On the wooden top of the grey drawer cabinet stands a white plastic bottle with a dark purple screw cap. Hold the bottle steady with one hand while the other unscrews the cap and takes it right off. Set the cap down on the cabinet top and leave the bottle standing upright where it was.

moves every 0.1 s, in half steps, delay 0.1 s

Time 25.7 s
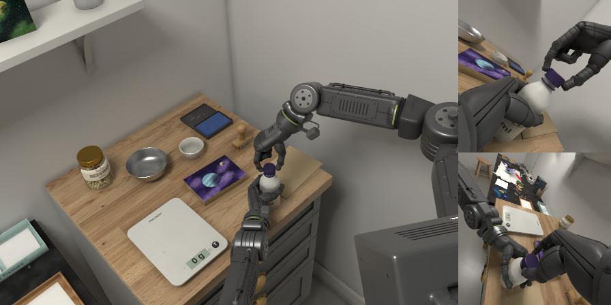C545 R510692434501599487400500492018t515518605i513559605m506538553r492536547l482535543e593643404 L514710437576509565565501424024t510475604i521435607m502442608r489437602l476425592e485695318

R501500496516572496500t499492500i500508500m500499505r500498503l500500502
R500500494518586496500m500498506r500499505l501498504e535460484
R499498493518592496500t499497500m500499506r500499504l500499503
R496498493518594493500t499499500m500500505l501498503
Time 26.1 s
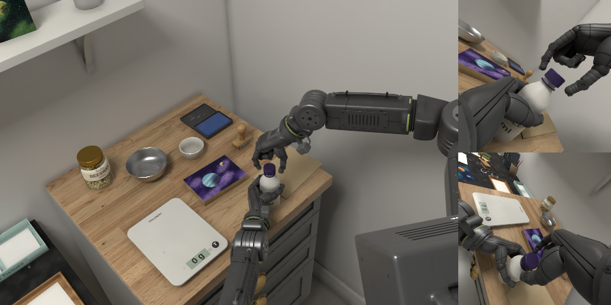C545 R510693434501600495406502534028t514511605i513567605m506536558r492534551l482534546e600640402 L514710437576509565565501424024t510475604i521435607m502442608r489437602l476425592e485695318

R494498494517596491500r500500502l500499503e470482504
R494498497517598489500r500500502e449482509
R496498499516596487500m500500501
R496498499513582487500r500500502l500500501e424470506
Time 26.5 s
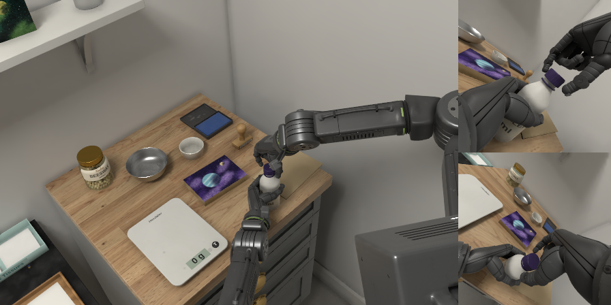C545 R510693434506600503438502578029t513511605i513568605m506537561r492534553l482533549e596635402 L514710437576509565565501424024t510475604i521435607m502442608r489437602l476425592e485695318

R496498499508562489500
R499498499506538491500r500500502
hold
hold
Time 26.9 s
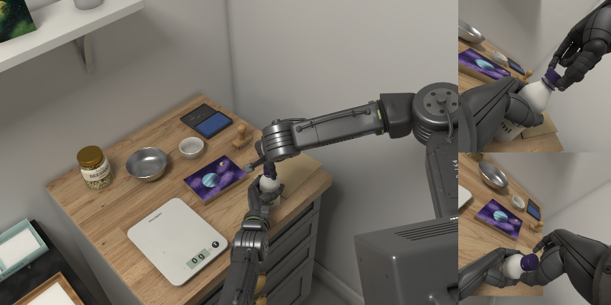C545 R509692434513599504467500595029t513511605i513568605m506537562r492534555l482533550e586631403 L514710437576509565565501424024t510475604i521435607m502442608r489437602l476425592e485695318

R501500499500502500500
hold
hold
Rt499505500i499495500
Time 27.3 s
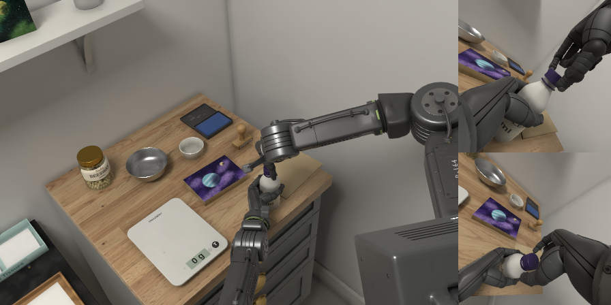C545 R510692434513599504469500595029t513511605i513568605m506537562r492534556l482533550e585630403 L514710437576509565565501424024t510475604i521435607m502442608r489437602l476425592e485695318

R501500499
Rt500505500i500495500
Rt500505500i500495500
Rt500505500i500495500
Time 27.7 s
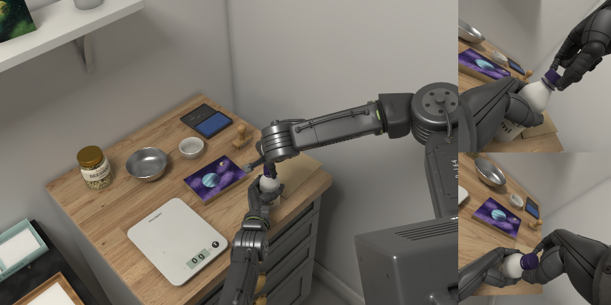C545 R510693434513599504469500595022t513515605i512563605m506537562r492534556l482533550e585631403 L514710437576509565565501424024t510475604i521435607m502442608r489437602l476425592e485695318

Rt500505500i500495500
Rt500506500i500497500
Rt500506500i500499500
Rt500503499i500496499
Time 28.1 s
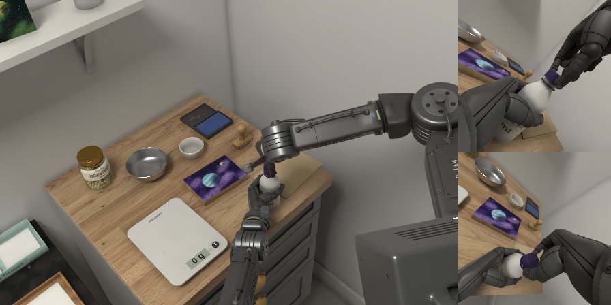C545 R510693434513599504469500595015t513520605i512560606m506537562r492534556l482533550e585631403 L514710437576509565565501424024t510475604i521435607m502442608r489437602l476425592e485695318

R500498497500496500500t500507498i501491498m500500499r500500499
R500498497500480500500t501511497i502486497m500500497r500500497l501500498
R500498497500458500500t501513497i502486497
R500498497500432500500m500500497e552512496
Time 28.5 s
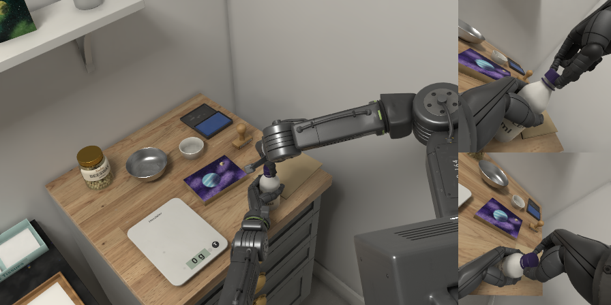C545 R510693434513599505463500593014t513522605i512559605m506537560r492534554l482533549e586631403 L514710437576509565565501424024t510475604i521435607m502442608r489437602l476425592e485695318

R500498497499412501500m500500497r500500498l501500498
R501498496499402501500t500508498i502490498r500500498
R503498497500398503500t500507498i502491498m500500497r500500498l500500498
R503498497501396501500t500508498i502490498r500500498l500500498e540520494
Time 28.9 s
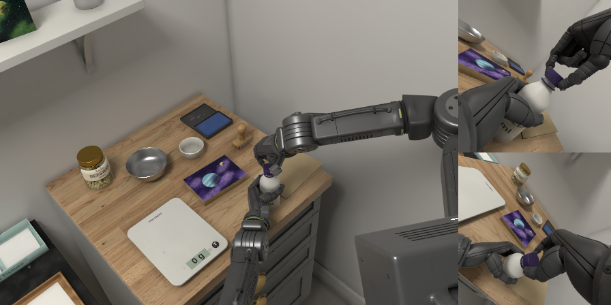C545 R510693434510599510423501564013t513522605i512559606m506537557r492534552l483533547e595634402 L514710437576509565565501424024t510475604i521435607m502443608r489437602l476425592e485695318

R501498499501396501500t500509498i501488497m500500498r500500498
R501498499501396501500t500510498i501487497m500500498r500500498l500501498
R501498499500396503500t500511497i502486496m500501498r499501498
R501498499500394503500
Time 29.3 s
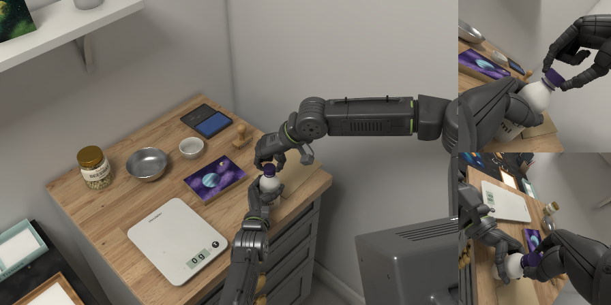C545 R510692434502599514400501509013t513522605i512559605m506537554r492534549l482533544e601637401 L514710437576509565565501424024t510475604i521435607m502443608r489437602l476425592e485695318

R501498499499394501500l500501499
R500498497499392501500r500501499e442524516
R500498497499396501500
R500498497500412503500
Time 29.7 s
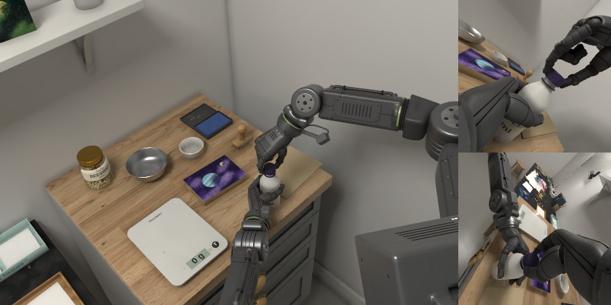C545 R510692434494599512413501450014t513522604i512558605m506538553r491535548l482534543e595643404 L514710437576509565565501424024t510475604i521435607m502443608r489437602l476425592e485695318

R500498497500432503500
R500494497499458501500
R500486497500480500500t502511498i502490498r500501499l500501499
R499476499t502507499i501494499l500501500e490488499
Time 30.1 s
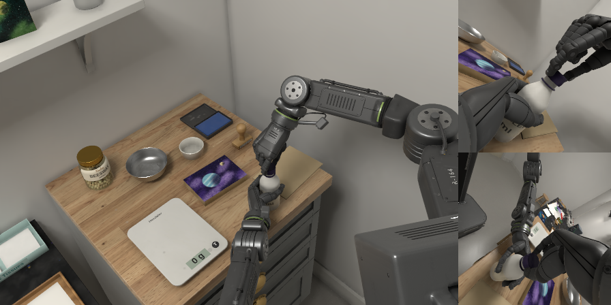C545 R510692434489599508437499422014t512521604i513558605m506538553r492535548l482534543e586645405 L514710437576509565565501424024t510475604i521435607m502443608r489437602l476425592e485694318

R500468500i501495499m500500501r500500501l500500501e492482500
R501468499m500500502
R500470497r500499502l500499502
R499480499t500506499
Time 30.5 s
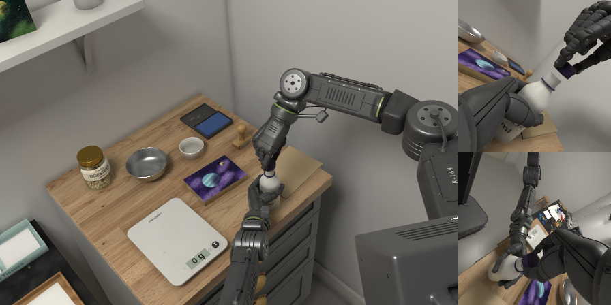C545 R510687434489599508438500421014t513521605i513559605m506538554r492535548l482535544e585643405 L514710437576509565565501424024t510475604i521435607m502443608r489437602l476425592e485695318

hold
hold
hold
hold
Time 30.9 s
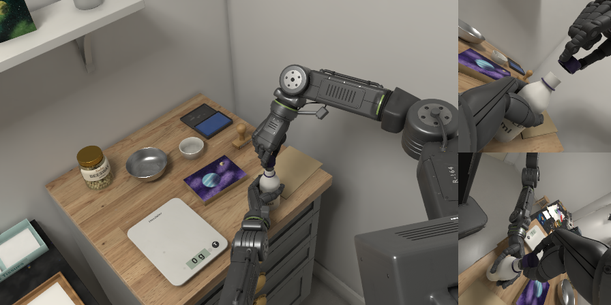C545 R510685434489599508438500421015t513521605i513558605m506538555r492535549l482534545e585642405 L514710437576509565565501424024t510475604i521435607m502443608r489437602l476425592e485695318

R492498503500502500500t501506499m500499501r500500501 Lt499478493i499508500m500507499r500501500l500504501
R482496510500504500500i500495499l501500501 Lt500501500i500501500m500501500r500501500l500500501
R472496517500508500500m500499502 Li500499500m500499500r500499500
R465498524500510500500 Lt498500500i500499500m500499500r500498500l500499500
